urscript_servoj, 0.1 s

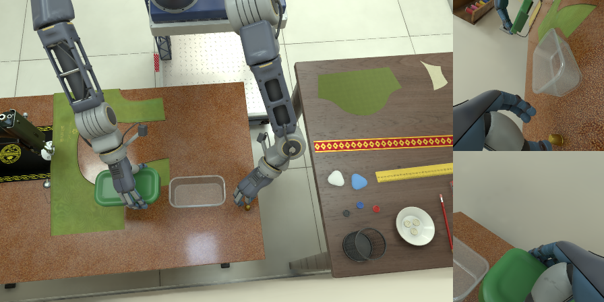R joints 51 62 50 90 -41 8 13, 828 -246 133, 11 35 -93, 99 -5 10, 81, tips 14 -18 99, 19 89 104, 4 87 106, -10 87 103. L joints -17 64 -29 80 -76 -50 45, 859 31 69, 27 -3 -96, -49 85 -16, 38, tips 13 -14 104, 20 -65 105, 5 -65 105, -8 -34 56. Torso joints 528. Camera 1063 -67 1026, -34 5 -94, 9 100 2
servoj([0.8913, 1.0764, 0.8713, 1.5780, -0.7151, 0.1457, 0.2317]) # right
rq_move(0) # right
set_thumb([0.014, -0.018, 0.099]) # right
set_index([0.019, 0.089, 0.104]) # right
set_middle([0.004, 0.087, 0.106]) # right
set_ring([-0.010, 0.087, 0.103]) # right
servoj([-0.3051, 1.1176, -0.5116, 1.3944, -1.3302, -0.8782, 0.7885]) # left
rq_move(135) # left
set_thumb([0.013, -0.014, 0.104]) # left
set_index([0.020, -0.065, 0.105]) # left
set_middle([0.005, -0.065, 0.105]) # left
set_ring([-0.008, -0.034, 0.056]) # left
set_torso([0.528])

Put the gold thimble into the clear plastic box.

rq_move(5) # right
set_thumb([0.011, -0.008, 0.102]) # right
set_index([0.018, 0.070, 0.108]) # right
set_middle([0.005, 0.077, 0.106]) # right
set_ring([-0.010, 0.082, 0.104]) # right
servoj([-0.3258, 1.1135, -0.5269, 1.4086, -1.3197, -0.8521, 0.6995]) # left
rq_move(134) # left
set_thumb([0.013, -0.014, 0.105]) # left
set_index([0.020, -0.065, 0.106]) # left
set_ring([-0.009, -0.033, 0.055]) # left
